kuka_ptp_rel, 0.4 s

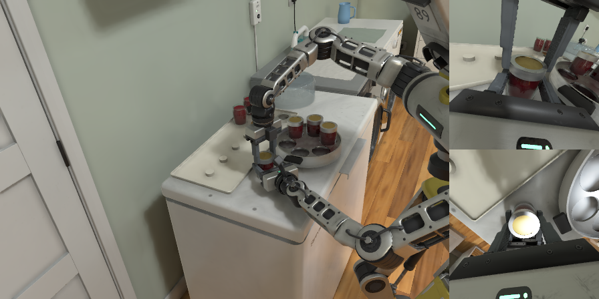R joints 112 46 -124 95 -76 72 97, 473 -255 935, 0 0 -100, -81 -58 0, 59. L joints 47 -3 -77 66 -20 2 -115, 476 -261 898, 37 -93 -8, -93 -37 -1, 59. Torso joints 402. Base. Camera 566 759 1619, 3 -84 -54, -99 3 -10

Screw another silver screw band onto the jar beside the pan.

R: PTP_REL {A1 1.23, A2 -0.78, A3 -2.00, A4 -0.02, A5 0.95, A6 -1.11, A7 48.07}
R: GRIP(47.4)
L: GRIP(47.9)
